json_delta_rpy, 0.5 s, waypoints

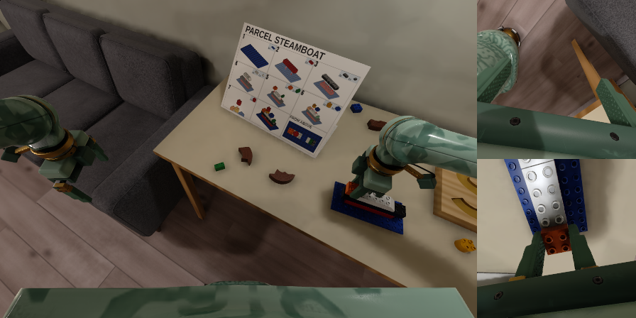R 381 -319 74, 0 -1 -100, -92 38 0, 30. L 396 374 112, 1 1 -100, 100 1 1, 110. Base. Head 0 56. Camera 138 0 579, 56 0 -83, 0 -100 0

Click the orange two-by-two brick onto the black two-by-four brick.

{"right": {"position": {"x": 0.1, "y": -0.9, "z": -4.0}, "rotation": {"roll": 0.0, "pitch": -0.1, "yaw": -0.1}, "grip": 0.19}, "left": {"position": {"x": 0.0, "y": 0.0, "z": 0.1}}, "base": {"forward": 0.0, "left": 0.1, "turn_left": 0.0}}
